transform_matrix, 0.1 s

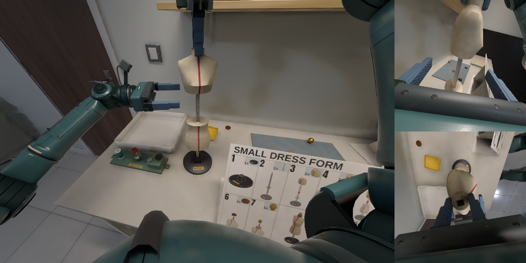R 488 -133 484, 1 -2 -100, -99 17 -2, 32. L 503 -66 360, -19 -98 -1, -98 19 -1, 110. Base. Head -16 41. Camera 110 -23 547, 72 -21 -66, -28 -96 0
right matrix: -0.171 -0.985 0.015 0.488 -0.985 0.171 -0.017 -0.133 0.014 -0.017 -1.000 0.484; gripper: 0.032
left matrix: -0.009 -0.983 -0.185 0.503 -0.012 0.185 -0.983 -0.066 1.000 -0.007 -0.014 0.360; gripper: 0.110
base: 0.000 0.000 0.000
head: -0.279 0.720

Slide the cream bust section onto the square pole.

right matrix: -0.171 -0.985 0.014 0.488 -0.985 0.171 -0.015 -0.133 0.013 -0.017 -1.000 0.468; gripper: 0.000
